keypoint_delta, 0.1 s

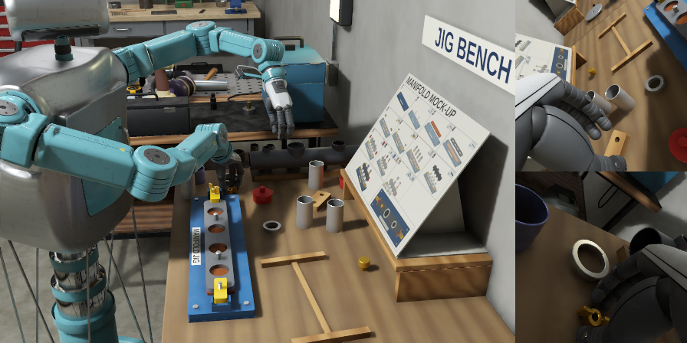R -87 697 1376, 0 100 0, 46 0 89, 30, tips 15 25 124, 21 69 125, 5 70 125. L 52 523 1360, 1 100 -1, -39 1 92, 31, tips 15 -24 124, 21 -70 125, 4 -70 125. Base. Camera 713, 0 43 90, 100 1 0

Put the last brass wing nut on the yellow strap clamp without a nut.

R500502500503501503499501495t500501500i500499500m500498500 L500500500498500504502500496t501500500i500500500m500500500 B500500500
